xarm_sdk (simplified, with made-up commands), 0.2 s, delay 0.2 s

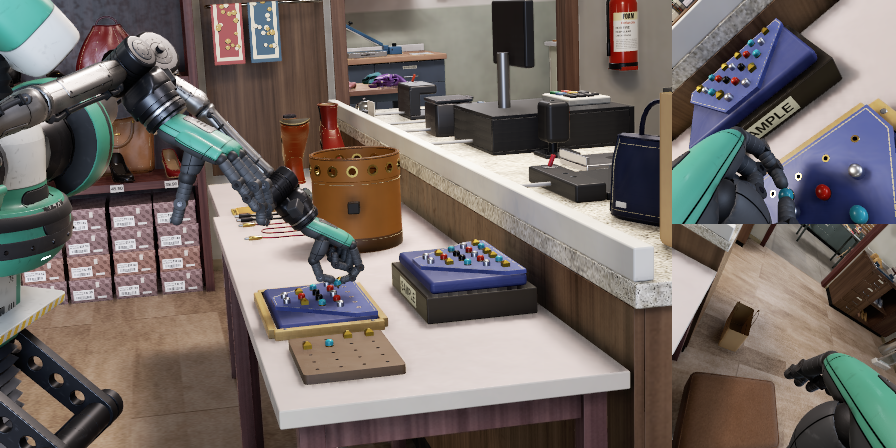R 409 -125 327, 0 0 -100, 100 0 0, 96, tips 15 -12 123, 21 106 124, 4 106 125, -13 107 122, -28 104 102. L 440 552 55, -1 -2 -100, -95 -32 2, 3, tips 18 -33 107, 19 -57 109, 7 -45 63, -10 -43 56, -22 -42 51. Camera 790 -1491 590, -16 97 -20, 99 16 -6
right.set_servo_cartesian([408.6, -125.4, 327.3, -180.0, 0.0, 90.0])
right.set_gripper_position(850)
right.move_thumb(14.9, -12.0, 123.1)
right.move_index(21.1, 105.6, 124.2)
right.move_middle(3.9, 106.3, 125.3)
right.move_ring(-12.5, 106.7, 121.6)
right.move_little(-28.2, 104.3, 102.2)
left.set_servo_cartesian([439.7, 552.5, 54.8, 179.1, -0.8, -71.5])
left.set_gripper_position(23)
left.move_thumb(17.6, -33.4, 106.7)
left.move_index(19.1, -57.2, 108.6)
left.move_middle(6.6, -44.8, 63.0)
left.move_ring(-10.1, -42.7, 55.9)
left.move_little(-22.0, -41.8, 50.7)

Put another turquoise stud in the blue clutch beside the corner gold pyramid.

right.set_servo_cartesian([409.0, -125.6, 327.5, -180.0, 0.0, 90.1])
left.set_servo_cartesian([439.4, 621.8, 45.5, 179.1, -0.5, -71.2])
left.set_gripper_position(0)
left.move_thumb(17.9, -38.8, 104.0)
left.move_index(19.7, -50.0, 105.1)
left.move_middle(6.6, -44.8, 62.9)
left.move_ring(-10.5, -42.2, 56.4)
left.move_little(-21.7, -41.7, 50.5)
